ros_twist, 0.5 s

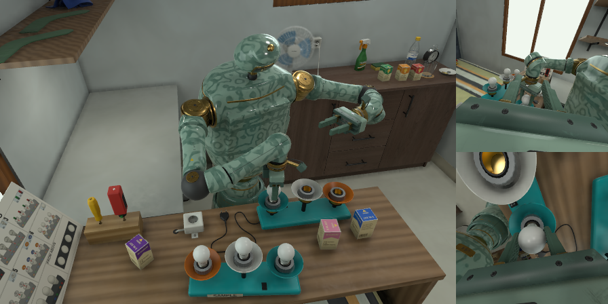R 386 -83 149, -1 0 -100, 86 -52 0, 48. L 401 108 366, 1 -100 0, -100 -1 0, 42. Base. Camera 1027 -581 949, -71 35 -61, 47 88 -3

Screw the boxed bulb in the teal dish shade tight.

right_twist: {linear: {x: -0.001, y: 0.005, z: 0.001}, angular: {x: 0.01, y: 0.01, z: 1.60}}
right_gripper: {position: 0.058}
left_twist: {linear: {x: 0.000, y: 0.000, z: 0.000}, angular: {x: 0.00, y: 0.00, z: 0.00}}
left_gripper: {position: 0.042}
cmd_vel: {linear: {x: 0.000, y: 0.000}, angular: {z: 0.000}}
